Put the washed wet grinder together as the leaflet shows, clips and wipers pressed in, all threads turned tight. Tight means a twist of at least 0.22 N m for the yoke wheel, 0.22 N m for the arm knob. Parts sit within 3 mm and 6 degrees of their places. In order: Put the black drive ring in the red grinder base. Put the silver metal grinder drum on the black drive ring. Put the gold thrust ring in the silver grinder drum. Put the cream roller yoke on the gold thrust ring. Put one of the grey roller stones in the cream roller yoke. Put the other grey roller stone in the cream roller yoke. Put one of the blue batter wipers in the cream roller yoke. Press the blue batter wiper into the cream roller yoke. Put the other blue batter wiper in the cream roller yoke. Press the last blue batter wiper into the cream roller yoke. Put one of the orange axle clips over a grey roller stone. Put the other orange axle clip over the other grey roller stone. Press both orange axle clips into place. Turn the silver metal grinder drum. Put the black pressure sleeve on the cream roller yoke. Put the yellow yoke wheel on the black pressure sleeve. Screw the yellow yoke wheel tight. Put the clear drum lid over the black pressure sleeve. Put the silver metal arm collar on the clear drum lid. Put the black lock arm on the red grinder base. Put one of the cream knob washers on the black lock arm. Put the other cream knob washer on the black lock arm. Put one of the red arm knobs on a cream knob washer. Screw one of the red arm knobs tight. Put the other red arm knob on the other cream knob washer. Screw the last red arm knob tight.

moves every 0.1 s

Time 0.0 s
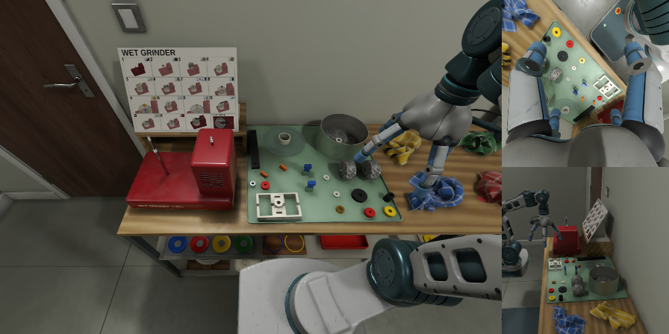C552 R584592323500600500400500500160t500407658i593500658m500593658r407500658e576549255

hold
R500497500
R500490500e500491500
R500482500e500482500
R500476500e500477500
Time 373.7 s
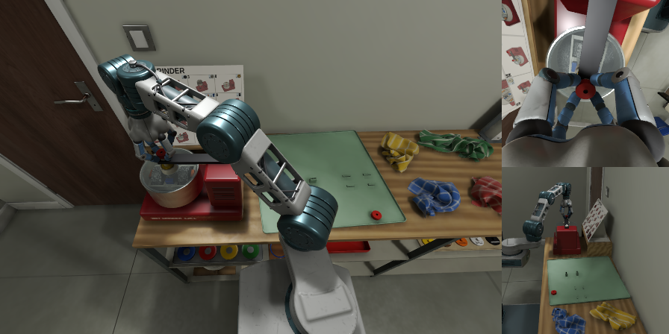C552 R427627359500600500434500425030t500476656i525500656m500525657r476500656e487570321

R500500500500560500500
R500499499501560500500e501499498
R500499500500559500500e501499501
R500499500500559500500
R500499500500560500500
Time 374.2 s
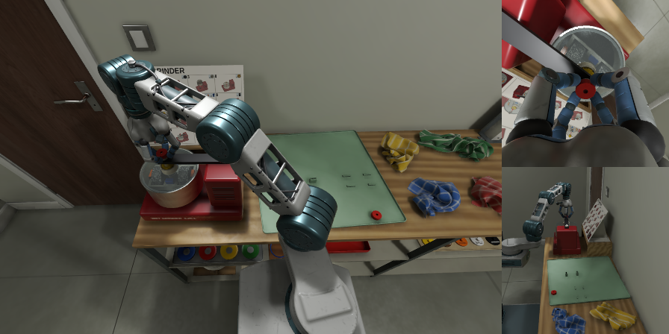C552 R427627359500600500403500523030t500476656i525500656m500524656r476500656e487570321

R500500500500560500500
R500500500500559500500e492500496
R500499500501559500500
R500500500501560500500
R500500500501560500500
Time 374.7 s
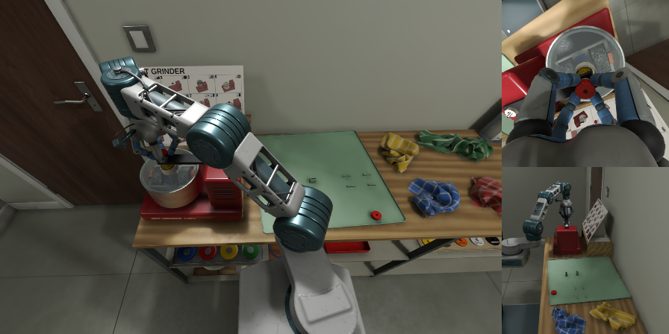C552 R427627359500600500474500597030t500475656i525500656m500524656r476500656e482571319

R500500500500559500500
R500500500500559500500
R500500500500560500500
R500500500500560499500
R500500500500560499500
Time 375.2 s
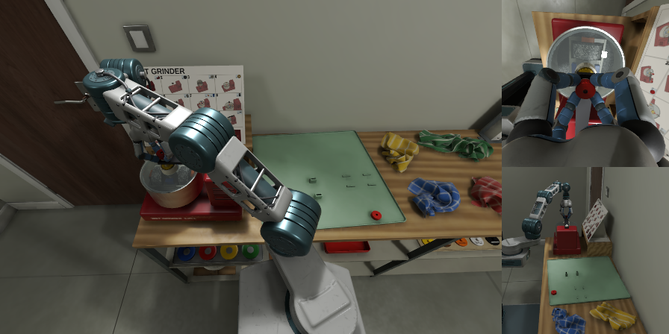C552 R427627358499600499573501568030t500476656i525500656m500524656r476500656e474571316

R500500500501559499500
R500500500501559499500
R500500500500558499500
R500500500500540500500
R500499500501517500500
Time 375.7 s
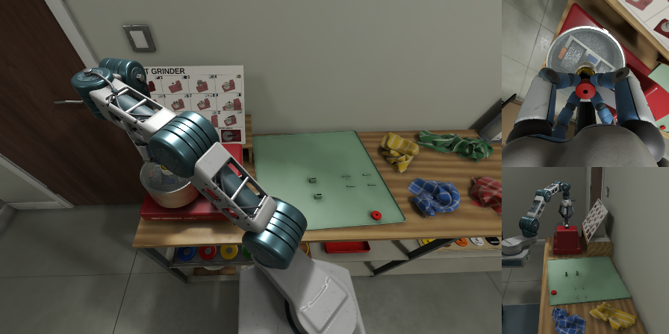C552 R427627359500600500597500477030t500476656i525500656m500524656r476500656e468571314

hold
R500500500500500500500
hold
hold
R500499500500501500500t500505498i493500497m500491496r509500496
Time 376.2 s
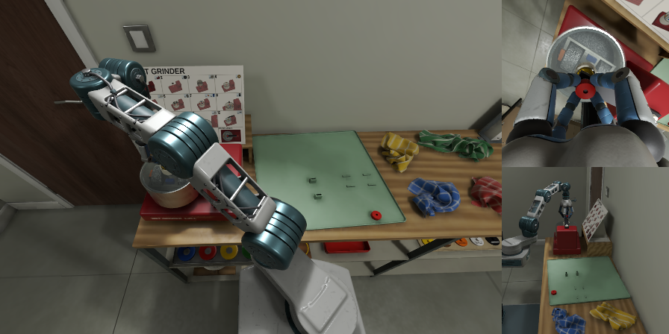C552 R427627358500600500597500474030t500476656i525500656m500525656r476500656e467571313

R500499500500502500500t500501500i499500500m500498500r502500500
R500500500500503500500t500498500i502500500m500502500r498500500
R500500500500498500500t500496500i503500500m500503500r496500500
R500500500500477500500t500495500i505500500m500505500r494500500
R501500500500454500500t500495500i506500500m500506500r494500500
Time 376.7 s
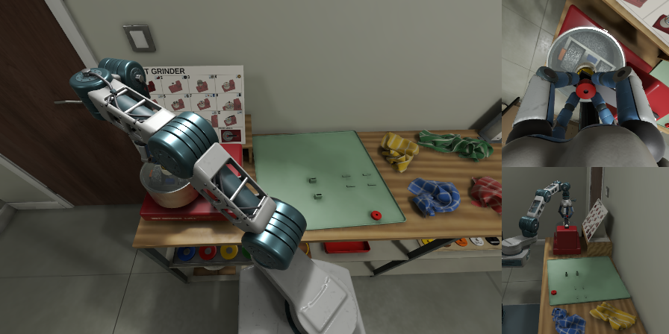C552 R427627359500600500599500484038t500471657i529500657m500528657r472500657e468571313

R501500501500442500500t500496500i504500500
R501500501500440500500i502500500
R500499500500439500500t500499501i501500501r499500501
R500499500499439500500
R500499500499440500500
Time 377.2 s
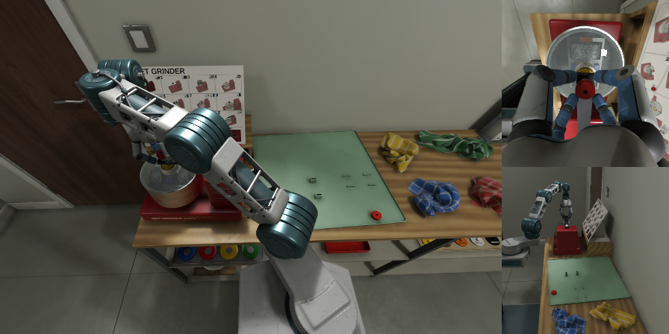C552 R427627359501600500561499580047t500467657i533500657m500533657r467500658e475570316

R500500500499440500500
R500499500500440501500
R501499500500440501500
R501499501499440501500
R500499501499439500500
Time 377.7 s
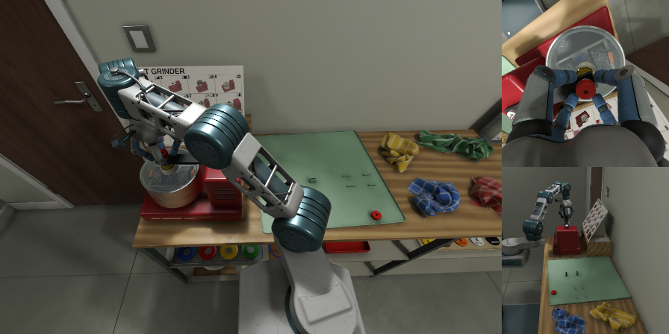C552 R427627359500600500457500590047t500467658i533500658m500533657r467500658e483570318

R499499500499440500500
R500499500500440500500
R501499501500440500500
R499498501499440501500e507502509
R499499500499440500500e507514514
